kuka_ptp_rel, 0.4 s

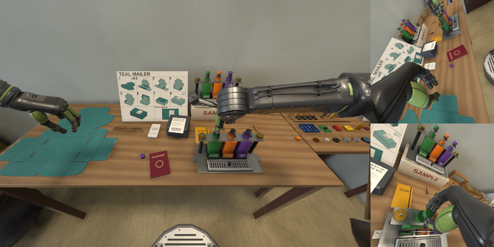R joints 114 36 -106 122 68 -89 108, 461 -135 182, 4 -1 -100, 92 -38 4, 16, tips 14 28 124, 24 61 126, 7 58 126, -10 43 56, -22 42 51. L joints 96 85 -76 96 121 -85 -46, 399 399 237, 0 0 -100, -47 88 -1, 14, tips 15 -32 124, 23 -61 126, 7 -61 125, -10 -40 66, -21 -39 59. Torso joints 362. Base. Head 0 43. Camera 105 2 536, 73 0 -68, 0 -100 0

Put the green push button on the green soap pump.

R: GRIP(18.6)
R: SET_thumb({thumb_x -1.4, thumb_y -15.2, thumb_z 3.2})
R: SET_index({index_x 2.1, index_y 9.7, index_z 2.9})
R: SET_middle({middle_x 0.4, middle_y 6.8, middle_z 2.2})
